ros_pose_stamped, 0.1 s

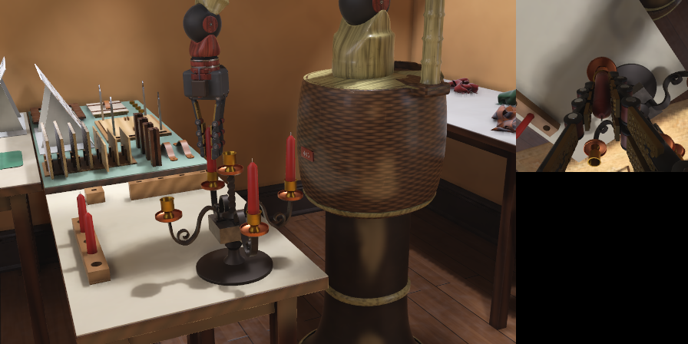R 493 61 996, 0 2 -100, -74 68 1, 18. Base. Camera 958 1289 1378, -41 -86 -32, -90 44 -3
pose: {position: {x: 0.4928, y: 0.0609, z: 0.9955}, orientation: {x: -0.402, y: 0.916, z: 0.008, w: 0.004}}
gripper: {position: 0.0180}
base: {forward: 0.0000, left: 0.0000, turn_left: 0.000}

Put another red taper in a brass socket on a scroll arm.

pose: {position: {x: 0.4930, y: 0.0613, z: 0.9909}, orientation: {x: -0.402, y: 0.916, z: 0.009, w: 0.005}}
gripper: {position: 0.0004}
base: {forward: -0.0001, left: 0.0000, turn_left: 0.000}
